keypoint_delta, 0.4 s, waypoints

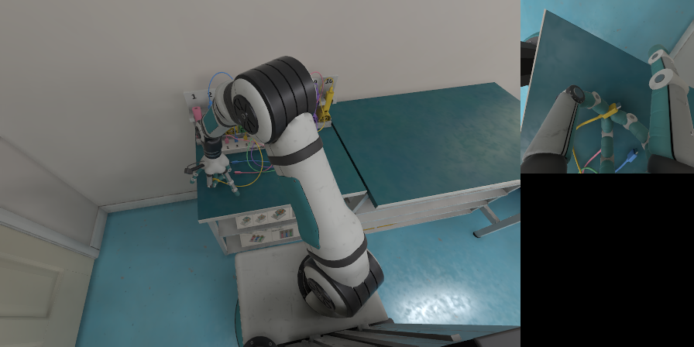R -171 733 459, -5 99 -15, 29 16 94, 7, tips 0 -11 132, 92 -30 144, 7 10 132, -7 10 132, -98 -32 141. Base. Head -10 56. Camera 756, 0 83 56, 100 0 0

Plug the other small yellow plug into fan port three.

R484525550461473450462483430t500505497i500500500m498497498r502497497l498500498 B500500500
